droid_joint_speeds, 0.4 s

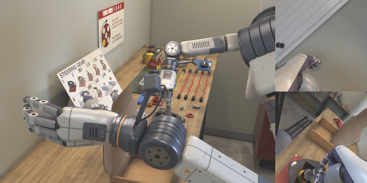R joints 46 49 -61 82 101 -73 -85, 489 -241 147, 0 0 -100, -24 97 0, 2, tips 15 35 124, 16 58 125, 7 45 62, -10 42 56, -22 42 51. L joints -33 18 49 136 54 -24 75, 400 466 458, 91 -40 3, -40 -91 -9, 96, tips 15 12 123, 21 -106 124, 4 -106 125, -13 -107 122, -28 -104 102. Torso joints 927. Base. Camera -19 886 725, 46 -79 -39, -86 -51 2

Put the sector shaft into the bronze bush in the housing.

[-0.12, 0.05, 0.04, 0.05, 0.01, 0.15, -0.13, 1.00, 0.000, 0.000, 0.000, 0.000, 0.000, 0.000, 0.000, 0.000, 0.000, 0.000, 0.000, 0.000, 0.000, 0.000, 0.000, 0.01, 0.00, 0.00, -0.01, 0.00, 0.00, 0.00, 0.00, 0.000, 0.000, 0.000, 0.000, 0.000, 0.000, 0.000, 0.000, 0.000, 0.000, 0.000, 0.000, 0.000, 0.000, 0.000, 0.000, 0.000, 0.000, 0.000]
